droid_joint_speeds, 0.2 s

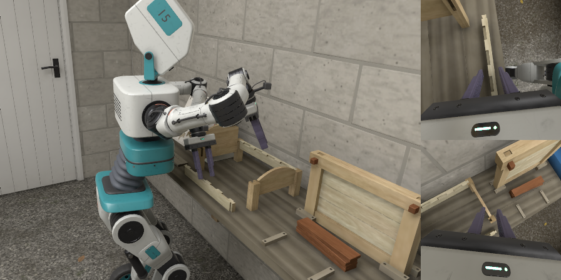R joints 142 63 -116 129 -85 93 89, 408 -304 268, 37 -20 -91, -47 -88 0, 34. L joints 90 8 -101 124 -112 63 41, 266 -113 68, 8 -40 -91, -99 -17 -1, 46. Torso joints 314. Base. Camera -247 -1327 731, 37 86 -36, 92 -38 4

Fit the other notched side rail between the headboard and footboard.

[0.01, 0.00, 0.01, -0.01, 0.01, 0.01, -0.01, 0.74, 0.01, -0.06, -0.13, -0.06, -0.08, -0.11, 0.05, 0.64, -0.006, 0.000, 0.000, 0.00]
